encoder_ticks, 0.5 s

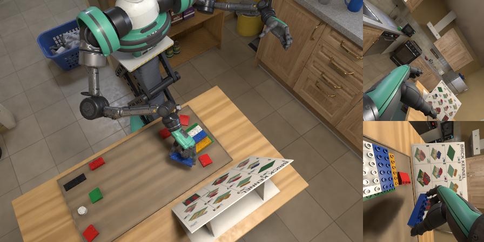R joints 31 37 -36 107 10 -76 2, 553 -233 995, 25 -52 -81, 90 44 0, 64, tips 15 -7 125, 15 100 125, 6 45 63, -10 43 56, -22 41 51. L joints -11 44 32 106 -66 46 -149, 475 377 1190, 39 -92 -2, -92 -39 2, 96, tips 15 12 123, 21 -106 124, 4 -106 125, -13 -107 122, -28 -104 102. Torso joints 362. Base. Camera 892 -485 2014, -40 31 -86, 66 75 -4
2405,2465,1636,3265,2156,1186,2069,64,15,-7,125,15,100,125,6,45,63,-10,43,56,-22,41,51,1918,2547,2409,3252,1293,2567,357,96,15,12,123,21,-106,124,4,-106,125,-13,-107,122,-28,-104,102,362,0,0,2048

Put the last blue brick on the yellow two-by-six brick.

2404,2517,1621,3298,2328,1324,1883,49,16,16,128,16,77,128,6,45,63,-10,43,55,-21,40,52,1918,2547,2409,3252,1293,2567,357,96,15,12,123,21,-106,124,4,-106,125,-13,-107,122,-28,-104,102,362,0,0,2048
